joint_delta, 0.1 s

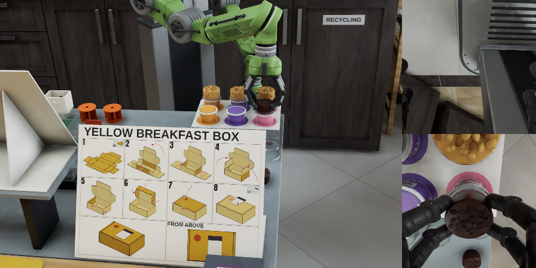R joints -15 -3 58 56 123 139 93, 527 -99 902, 5 -6 -100, 68 73 -1, 35, tips 18 -25 146, 18 25 146, -18 26 146, -18 -26 146. L joints -8 -37 -4 100 157 87 -108, 77 189 598, -25 0 -97, 0 -100 0, 126, tips 18 74 147, 18 -74 147, -18 -74 147, -18 74 147. Torso joints 729. Base. Camera 1596 -1004 1604, -73 47 -50, 56 83 -5

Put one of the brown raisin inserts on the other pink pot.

R500499498502501498502503t500498500i500502500m500502500r500499500 L499500500500500500501500 B500500500
